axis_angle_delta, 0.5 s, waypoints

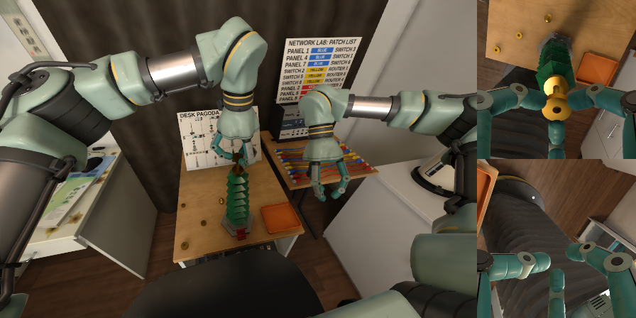R 307 -314 261, -59 1 -80, -80 3 59, 22, tips 0 -16 133, 18 10 147, -18 11 146. L 420 -98 334, 4 0 -100, 70 -71 3, 25, tips 0 21 132, 18 -10 132, -18 -10 132. Base. Camera 108 -23 614, 73 -18 -66, -24 -97 0

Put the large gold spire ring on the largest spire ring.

right position: -0.1 -0.1 -0.1; rotation: -0.76 0.55 0.36 0.3; gripper: 2.2; thumb: 0.0 0.0 0.0; index: 0.0 0.0 0.1; middle: 0.0 -0.1 0.0
left position: 0.0 0.0 -3.6; rotation: 0.00 -0.99 -0.15 0.2; gripper: 1.1; thumb: 0.0 -0.2 -0.1; index: -0.4 0.2 -0.2; middle: 0.2 0.2 -0.1
base: 0.0 0.0 0.0
